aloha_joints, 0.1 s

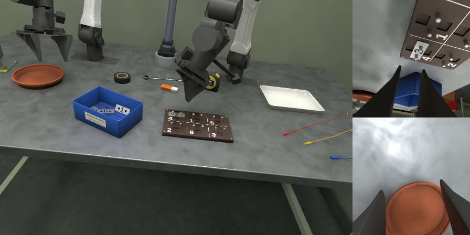R joints -15 -17 127 53 82 109, 345 -308 910, 32 6 -94, 80 -54 24, 75. L joints 22 14 99 51 65 -55, 391 123 877, 6 -49 -87, 99 16 -2, 28. Camera 1008 119 1228, -82 -3 -58, -12 99 11
[0.384, 0.246, 1.734, 0.892, 1.127, -0.962, 0.37, -0.257, -0.300, 2.214, 0.923, 1.431, 1.901, 1.00]

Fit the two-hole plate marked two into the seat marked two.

[0.401, 0.264, 1.717, 0.898, 1.126, -1.005, 0.37, -0.257, -0.300, 2.214, 0.923, 1.431, 1.901, 1.00]
